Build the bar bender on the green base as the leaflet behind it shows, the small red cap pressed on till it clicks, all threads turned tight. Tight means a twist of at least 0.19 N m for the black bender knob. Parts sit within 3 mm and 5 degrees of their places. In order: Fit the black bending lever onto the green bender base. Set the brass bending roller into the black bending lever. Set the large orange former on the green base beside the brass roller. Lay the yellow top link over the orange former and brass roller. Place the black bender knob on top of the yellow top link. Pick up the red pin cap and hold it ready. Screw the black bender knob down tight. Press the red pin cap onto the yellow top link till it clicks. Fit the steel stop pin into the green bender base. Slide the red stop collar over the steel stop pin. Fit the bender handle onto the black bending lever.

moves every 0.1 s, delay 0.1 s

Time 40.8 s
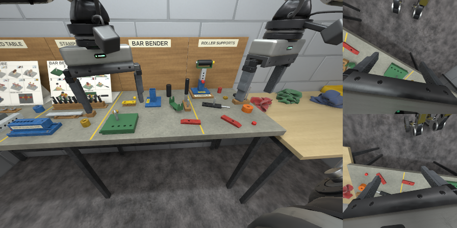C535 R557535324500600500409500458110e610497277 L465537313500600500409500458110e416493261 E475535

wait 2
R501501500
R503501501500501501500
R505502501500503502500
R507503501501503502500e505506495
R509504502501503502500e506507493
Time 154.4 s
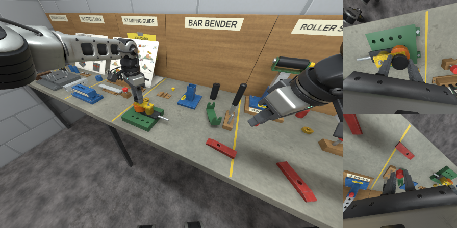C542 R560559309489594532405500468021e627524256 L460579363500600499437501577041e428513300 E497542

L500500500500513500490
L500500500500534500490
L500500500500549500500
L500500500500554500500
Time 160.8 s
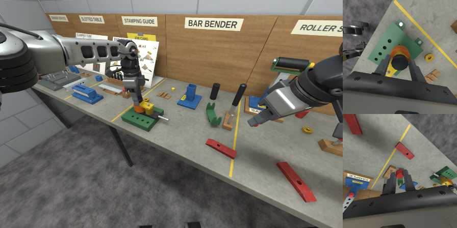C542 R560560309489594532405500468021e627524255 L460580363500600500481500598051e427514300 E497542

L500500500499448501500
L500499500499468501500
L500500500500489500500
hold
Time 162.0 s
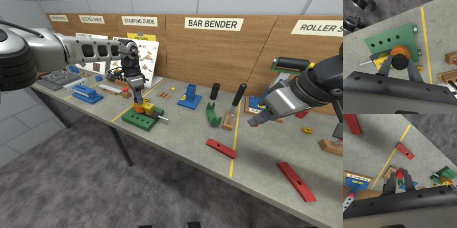C542 R560560309489594532405500468021e627524255 L460580363500600499464501593041e428514300 E497542

L500500500500553499500
L500500500500553499500
L500500500500553499500
L500500500500553499500
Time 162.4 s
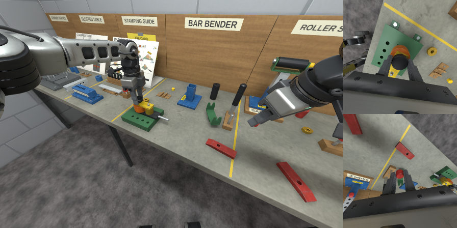C542 R560560309489594532405500468021e627524255 L460580363500600499541501591041e427516300 E497542

L500500500500553499500
L500500499500553499500
L500500499500553499500
L500500499500553499500e499501501
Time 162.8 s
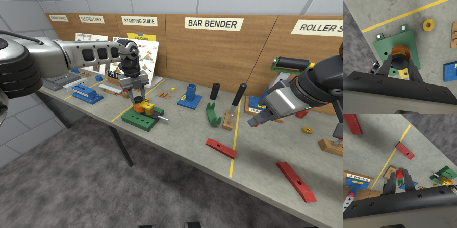C542 R560560309489594532405500468021e627524255 L460580363499600500594501535041e426518300 E497542

L500500499500554499500
L500500499500554499500
L500500499499553499500
L500500499499553499500
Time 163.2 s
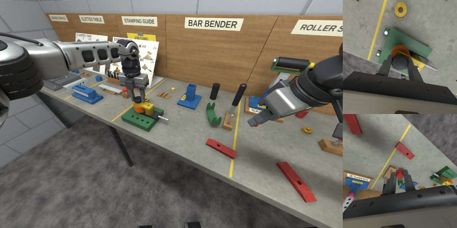C542 R560560309489594532405500468021e627524255 L460580363499600500591501458041e426519301 E497542

L499500499499553498500
L499500499499553499500
L499500499499553499500
L499500499499553499500
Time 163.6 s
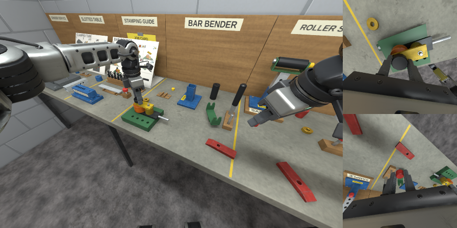C542 R560560309489594532405500468021e627524255 L460580363500600501533501406041e424521301 E497542

L499500499498553499500
L499500500498553500500
L499500500499553500500
L499500500499554500500e502499500
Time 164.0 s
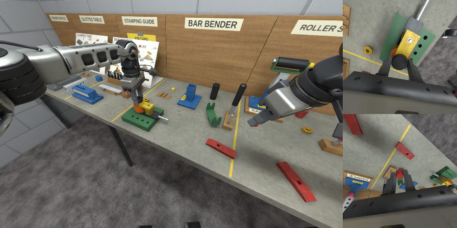C542 R560560309489594532405500468021e627524255 L460580363500600500456501410041e424522301 E497542

L499500500499554500500
L499500500499553500500
L499500500500553500500
L499500500500553500500
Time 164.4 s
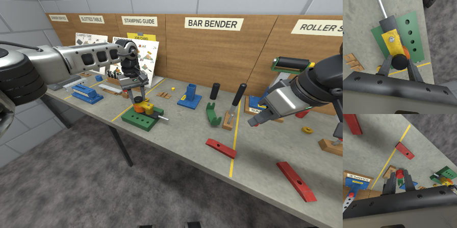C542 R560560309489594532405500468021e627524255 L460580363501600500405501468041e424523301 E497542

L499500500500550500500
L499500500500532500500
L500500499500513500490
L499500500500504500490
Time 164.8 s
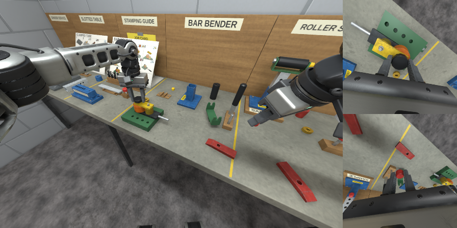C542 R560560309489594532405500468021e627524255 L460580363500600499401501514041e424523301 E497542

L499500500500502500490
hold
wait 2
L499500500500501501514
hold
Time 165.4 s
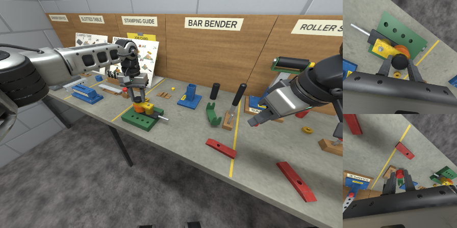C542 R560560309489594532405500468021e627524255 L460580363500600499401500515052e424523301 E497542

hold
L501500500
hold
hold
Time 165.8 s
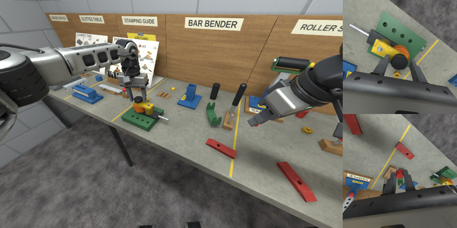C542 R560560309489594532405500468021e627524256 L460580363500600499401500516055e425523301 E497542

hold
R492501509 L500489499
R481501517 L497477497
R467503521 L484473490502499499500
R456504521 L470476480503499499500
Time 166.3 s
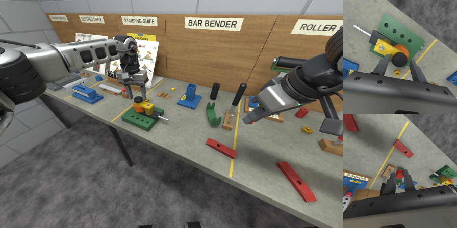C542 R554560313489594532405500469021e622520266 L459574362500600500401500516055e420519299 E497542

R450504522 L460480473503499499500
R450504524e460482548 L458483471503499499500
R451504526 L457486470503499500500
R451504528 L456487469503500500500e457494463
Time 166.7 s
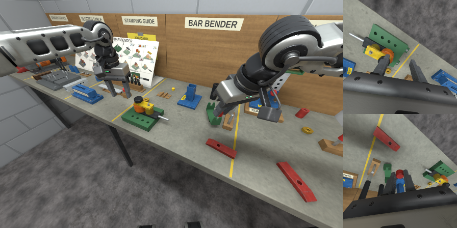C542 R533562323490594532405500469021e606513287 L442566351501600506401500514055e399516286 E497542

R452505528 L456489469503500499500
R452505527 L456489469503499499500
R452506527 L455490469503499500500
R452506528 L456490469503499500500
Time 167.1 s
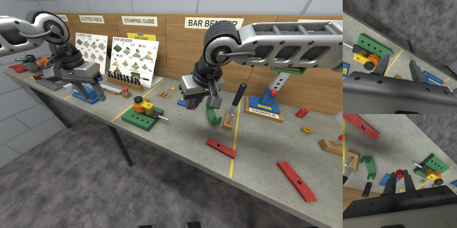C542 R512564335489594532405500469021e585512301 L423561337502599511401500513055e383516268 E497542

R452506528 L457491470503499500500
R452507528 L459491472503499500500
R453508528 L466494476502500500500
R455509527 L476495483501500500500
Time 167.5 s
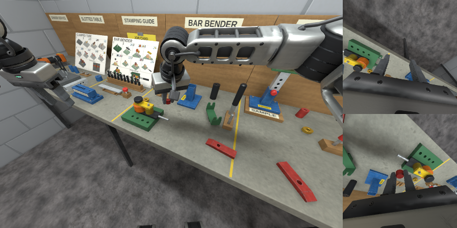C542 R494567345490594532405500469021e568514307 L407557326502599516401500512055e375520254 E497542

R462510523 L488498491
R471510518
R480510514 L500500500
R487510510
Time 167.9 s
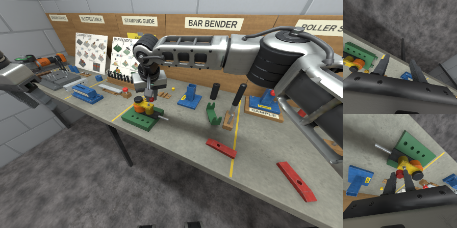C542 R475572355489594532405500469021e546519309 L401556321502599517401500512055e373522248 E497542

R494507505
hold
R500500500
hold
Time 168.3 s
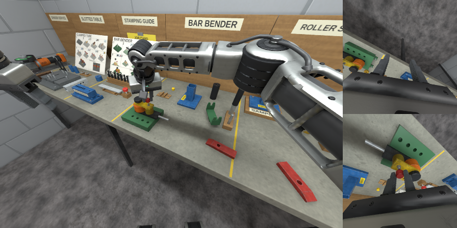C542 R473575357489594532405500468021e544520309 L400556321502599517401500512055e373522248 E497542

hold
R501503500
R501506500
R500508500
R500507500
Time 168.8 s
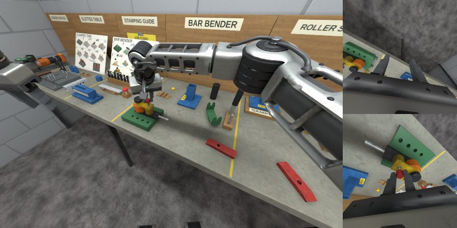C542 R473576357489594532405500468021e544521309 L400556321502599517401500512055e373522248 E497542

R500504501
R500501502
R498501500
R498501499
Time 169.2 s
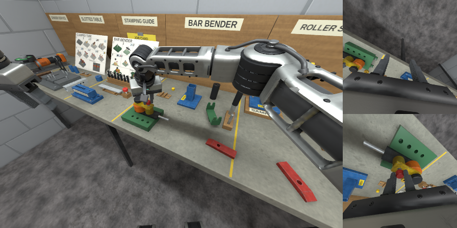C542 R473578358489594532405500468021e544522309 L400556321502599517401500512055e373522248 E497542

R500501498
R502501498
R503501500
R502501502
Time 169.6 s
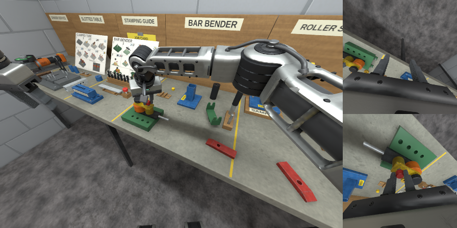C542 R473578357489594533405500468021e545522309 L401556321502599517401500512055e373522248 E497542

R501502502
R499503502
R499507502
R499511502
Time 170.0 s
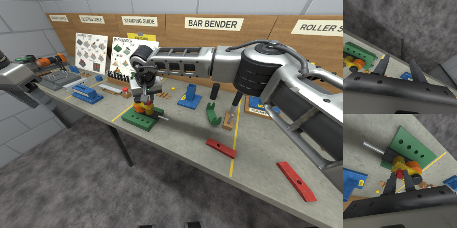C542 R473578357489594532405500468021e544522309 L400556321502599517401500512055e373522248 E497542

R500515502
R500513502
R500513503
hold
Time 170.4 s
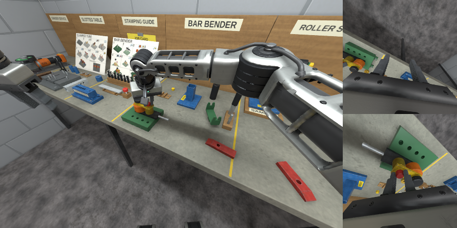C542 R473580358489594533405500468021e544523310 L400556321502599517401500512055e373522249 E497542

hold
R500509502
R500505502
R500501501
R500498501
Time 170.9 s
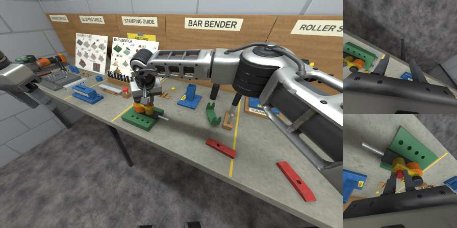C542 R473580357489594533405500468021e544523309 L400556321502599517401500512055e373522248 E497542

R500497501
hold
hold
R500497501501501500515
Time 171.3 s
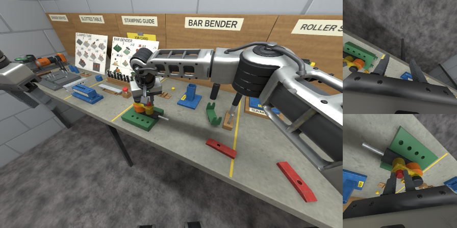C542 R473580357489594532405500468021e544523309 L400556321502599517401500512055e373522248 E497542

hold
hold
R500500499
hold
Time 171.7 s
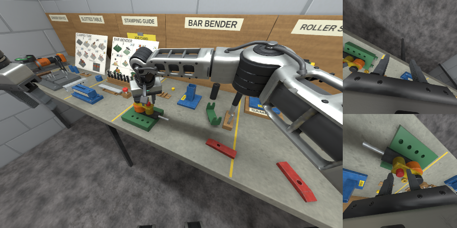C542 R473579357489594533405500469036e544522309 L401556321502599517401500512055e373522248 E497542

hold
hold
R502490500500500500494
R508480499
R524480495500502500500e525483500
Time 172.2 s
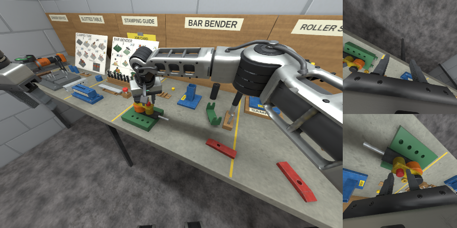C542 R474576357489594533405500469030e546520309 L401556321502599516401500512055e373522248 E497542

R541486492500504500500
R550492491500504500500
R553496491500504500500
R554499490499505500500
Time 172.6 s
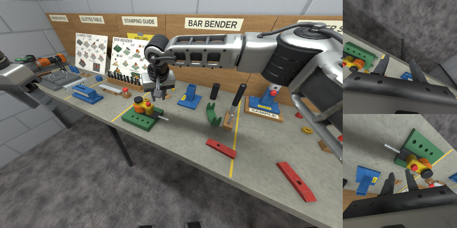C542 R491571354491594534404500474030e566515308 L400556321502599516401500512055e373522248 E497542

R554500490499505500500
R554501490500504499500
R553502491500504499500
R553503491499505500500
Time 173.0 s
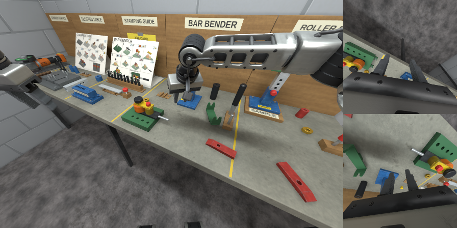C542 R515571350493594535402500480030e587515301 L400556321502599517401500512055e373522248 E497542

R553504491499505500500
R553505490500504499500e541503472
R553505491500504499500
R553506491499505500500
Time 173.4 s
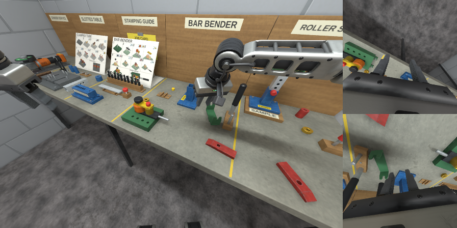C542 R538572345496594535401500487030e605517289 L400556321502599516401500512055e373522248 E497542

R552508491499505500500
R547510493500504500500
R540511495500503499500
R529512496
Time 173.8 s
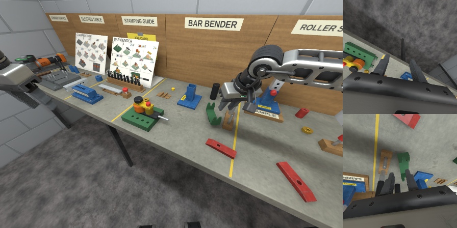C542 R559576342497594535400500493030e617523276 L400556321502599517401500512055e373522248 E497542

R519511498500501500500
R510507500
hold
hold
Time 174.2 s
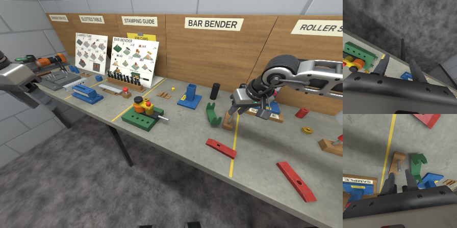C542 R566580341498594535400500494030e620524273 L400556321502599517401500512055e373522248 E497542

hold
R500510503
R501520505
R501525506499500500500e496504507
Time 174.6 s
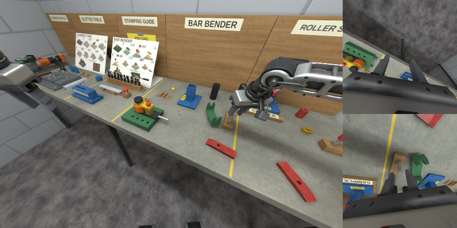C542 R567584343498594534400500494030e619526274 L401556321502599517401500512055e373522248 E497542

R500525505e496503507
R500521505
R500516503
R500509502
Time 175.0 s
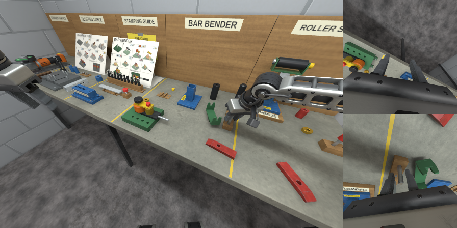C542 R567593345498594534400500494030e618527276 L401556321502599517401500512055e373522248 E497542

hold
hold
R500499499500500500470
hold
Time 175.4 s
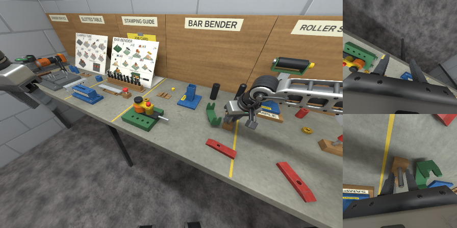C542 R567594345498594534400500494022e618528276 L401556321502599517401500512055e373522248 E497542

hold
hold
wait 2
R501489500
R500477500
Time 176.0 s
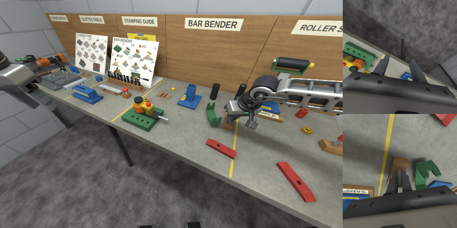C542 R566594345498594534400500494011e618527276 L400556321502599516401500512055e373522248 E497542

R498467501500499499500
R493461501
R482458501500497500500
R472458501500496500500
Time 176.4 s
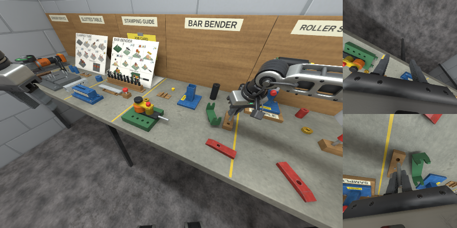C542 R564579345498594534400500493011e617523277 L400556321502599517401500512055e373522248 E497542

R462464501500497500500e481479520
R455471502500497500500
R451479502500496500500
R449484502500496501500
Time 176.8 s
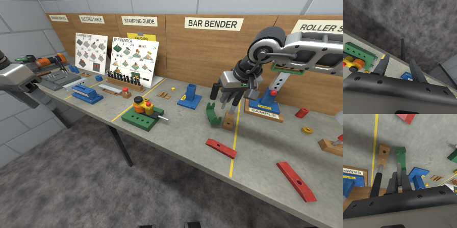C542 R547564345497594534401501488011e607514287 L401556321502599517401500512055e373522248 E497542

R448489502500497501500
R447493502500497500500
R446496502500497500500e460488522
R446499501500496500500
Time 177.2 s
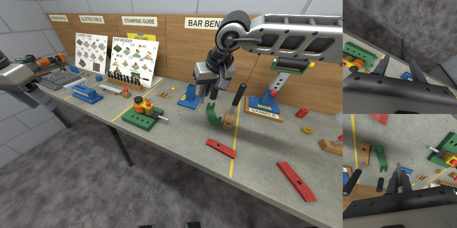C542 R524560346495594533401501483011e590510298 L401556321502599517401500512055e373522248 E497542

R447502501500496500500
R447505502501497501500
R447508502501497501500
R447511502500496501500
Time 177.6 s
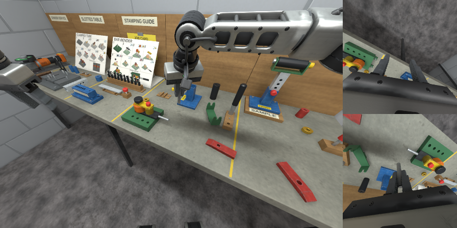C542 R504561347493594533402501479011e575509304 L401556321502599517401500512055e373522248 E497542

R448514502500496500500
R450518502500497500500
R453523501500497500500
R458527501501496501500
